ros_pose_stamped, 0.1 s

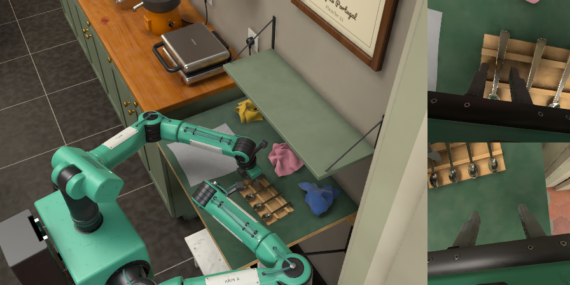R 507 -66 129, 50 -4 -86, -8 -100 0, 60. L 697 86 24, 20 -1 -98, -3 -100 0, 33. Base. Camera -40 -861 1504, 36 59 -72, 83 -56 -5
right_pose: {position: {x: 0.5072, y: -0.0663, z: 0.1293}, orientation: {x: 0.965, y: -0.040, z: 0.260, w: 0.011}}
right_gripper: {position: 0.0599}
left_pose: {position: {x: 0.6965, y: 0.0860, z: 0.0240}, orientation: {x: 0.995, y: -0.015, z: 0.102, w: 0.003}}
left_gripper: {position: 0.0332}
base: {forward: 0.0000, left: 0.0000, turn_left: 0.000}

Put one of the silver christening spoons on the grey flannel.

right_pose: {position: {x: 0.5074, y: -0.0664, z: 0.1291}, orientation: {x: 0.965, y: -0.040, z: 0.259, w: 0.011}}
left_pose: {position: {x: 0.6967, y: 0.0864, z: 0.0199}, orientation: {x: 0.995, y: -0.014, z: 0.102, w: 0.003}}
